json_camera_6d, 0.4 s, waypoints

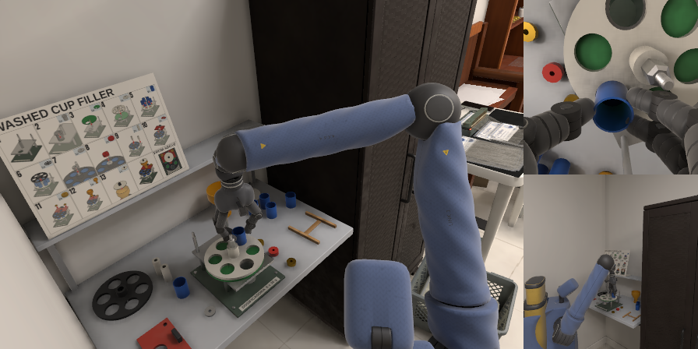R -67 167 1046, 6 79 61, -95 24 -21, 29, tips 0 -26 176, 15 24 178, -15 26 178. Base. Camera 838, -10 -84 -54
{"arm": {"position": [-0.067, 0.167, 1.046], "rotation": [0.314, 0.562, -0.765, -0.947, 0.240, -0.213], "gripper": 0.029, "thumb": [0.000, -0.026, 0.176], "index": [0.015, 0.024, 0.178], "middle": [-0.015, 0.026, 0.178]}, "base": [0.000, 0.000, 0.000]}

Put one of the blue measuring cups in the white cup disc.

{"arm": {"position": [-0.068, 0.162, 1.042], "rotation": [0.309, 0.562, -0.767, -0.949, 0.237, -0.209], "gripper": 0.036, "thumb": [0.000, -0.030, 0.177], "index": [0.015, 0.029, 0.178], "middle": [-0.015, 0.031, 0.179]}, "base": [0.000, 0.000, 0.000]}
